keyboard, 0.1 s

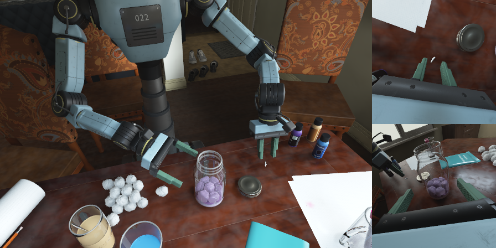R -26 515 421, 87 31 -37, -39 1 -92, 110. L 245 567 508, 3 96 -29, -99 -1 -13, 34. Camera 614, -3 64 77, 100 5 0

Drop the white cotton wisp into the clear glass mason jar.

R> f1
